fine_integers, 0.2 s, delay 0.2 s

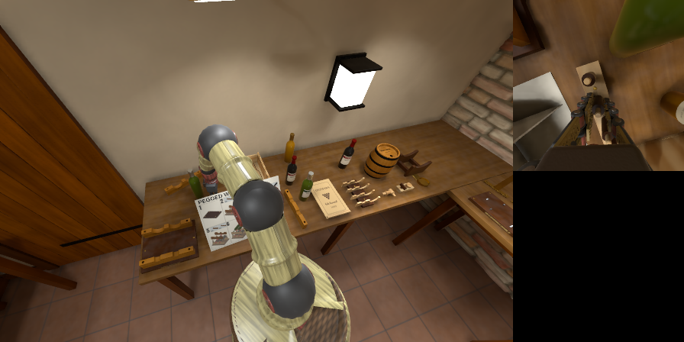R 625 -205 872, -1 0 -100, 67 -74 0, 20. Base. Camera 31 130 1868, 42 -49 -76, -76 -65 0
62467,-20454,87213,-29260,-11357,85,1951,0,0,0

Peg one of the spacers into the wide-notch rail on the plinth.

62393,-20484,88579,-29257,-11352,102,38,-7,3,-5
